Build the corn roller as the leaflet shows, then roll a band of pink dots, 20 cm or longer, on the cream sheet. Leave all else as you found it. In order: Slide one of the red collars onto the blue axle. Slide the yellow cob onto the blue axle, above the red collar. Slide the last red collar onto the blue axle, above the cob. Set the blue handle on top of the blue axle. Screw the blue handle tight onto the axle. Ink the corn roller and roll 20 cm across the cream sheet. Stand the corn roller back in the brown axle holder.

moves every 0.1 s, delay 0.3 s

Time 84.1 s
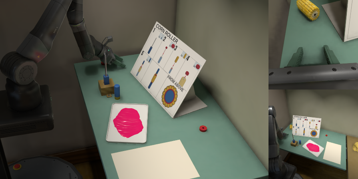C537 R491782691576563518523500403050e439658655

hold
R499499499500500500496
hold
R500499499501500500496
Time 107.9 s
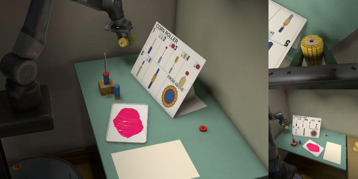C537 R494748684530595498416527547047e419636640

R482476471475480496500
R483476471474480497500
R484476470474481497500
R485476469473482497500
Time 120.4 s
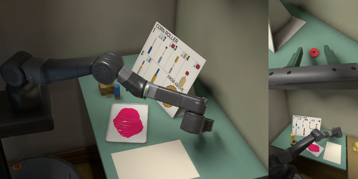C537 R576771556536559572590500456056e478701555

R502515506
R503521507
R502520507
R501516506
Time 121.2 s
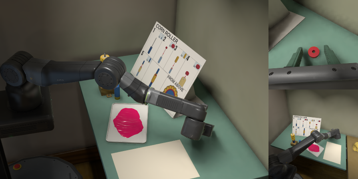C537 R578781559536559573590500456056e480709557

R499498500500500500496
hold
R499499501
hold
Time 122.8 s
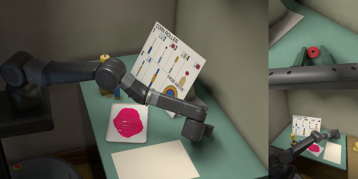C537 R578782560536559573590500456032e480709557

hold
hold
R498491501500500500496
R497482502499499500500
R492469505496495498500
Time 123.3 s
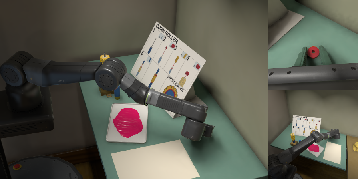C537 R578782560536559573590500456031e480709557

R485461510492490496500
R476461516487483495500
R469467520483477494500
R467473521482475493500
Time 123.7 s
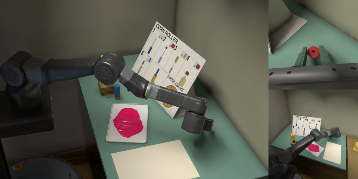C537 R576773561533561572592497460031e479703558

R467477521483474492500
R467481521483473493500
R468483522483473494500
R468484523483473494500
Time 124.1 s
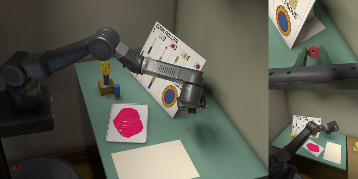C537 R564760569518575564598482494031e475682567

R468485523484472495500
R468486523485472496500
R469487522485472496500
R469486522486471496500
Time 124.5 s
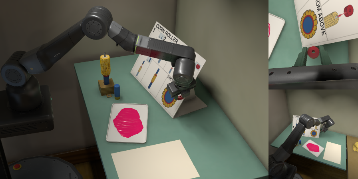C537 R549752580501589545587477544031e466662581

R468486522487471497500
R468487521487471498500
R469487520487471499500
R470486520488471500500
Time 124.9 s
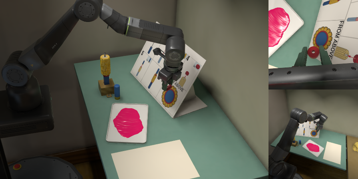C537 R537747588492596526563484576031e460653591

R470486519488471500500
R470487518488471501500
R471487518489471501500
R472487518489471502500
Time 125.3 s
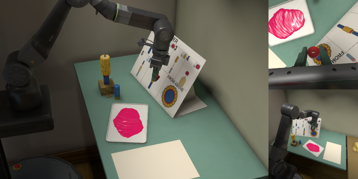C537 R525741597487599503524500597031e450644602

R472486518489471502500
R472486518489471503500
R472486517489471504500
R473487517488471504500
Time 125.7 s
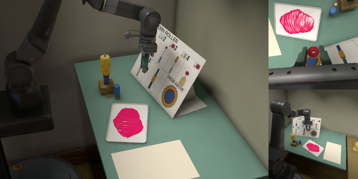C537 R511735606490597478474519595031e436635612

R473488517488471504500
R473487517489471504500
R474487517489472505500
R475487518488472505500
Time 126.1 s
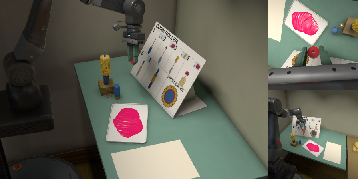C537 R501730613497592460440530574031e427631616

R475488518487472505500
R474488518487472505500
R474489518487472505500
R474490518487472505500
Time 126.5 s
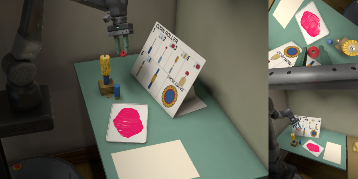C537 R490725622511584446413534535031e415627619

R474491518486473506500
R475494517486473506500
R476498516485473506500
R476504513485474507500
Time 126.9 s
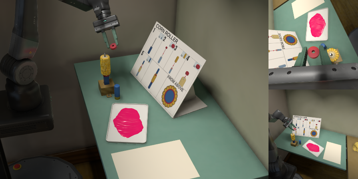C537 R479720630530573439405530489031e405624620

R477508511485475507500
R481510507487479506500
R486511504490484505500
R493507501494492503500
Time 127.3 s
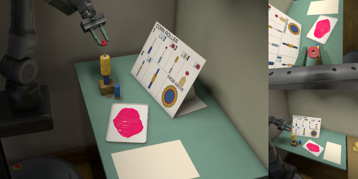C537 R469721637548563439416513447031e397623621

hold
hold
hold
R500500499
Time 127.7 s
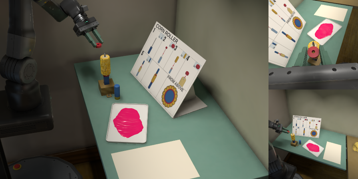C537 R464724639556558441428500431031e395623624

R500501498
R501501497
hold
hold
hold
